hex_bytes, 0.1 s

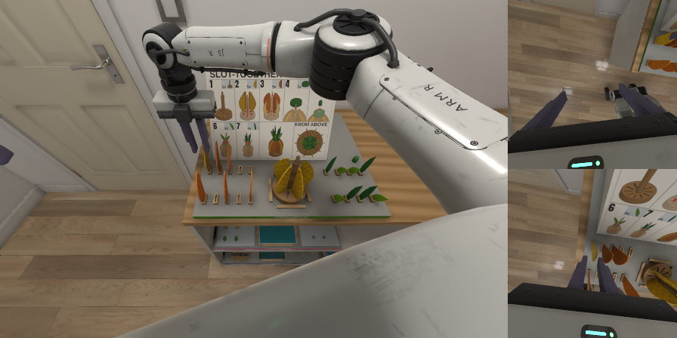R -156 379 374, 0 100 0, 100 0 1, 25. L -452 201 162, 0 100 0, 95 0 31, 128. Base. Head -18 52. Camera 531, 0 79 61, 100 0 0

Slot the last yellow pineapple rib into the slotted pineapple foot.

8027FC84F800800800CE4800800800800800800000800800800800800
